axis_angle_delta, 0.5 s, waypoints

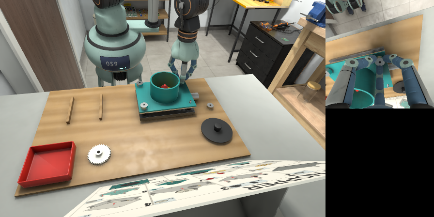R 375 265 73, 0 1 -100, 66 75 1, 18, tips 0 -17 146, 15 9 146, -15 8 147. Base. Camera 915 94 470, -69 14 -71, 15 99 5

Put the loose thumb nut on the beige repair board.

position: 0.0 0.0 0.0; rotation: -0.01 0.00 1.00 32.5; gripper: 0.3; thumb: 0.0 1.0 -0.5; index: -1.4 -0.8 -0.8; middle: 1.3 -0.7 -0.7
base: 0.0 0.0 0.0
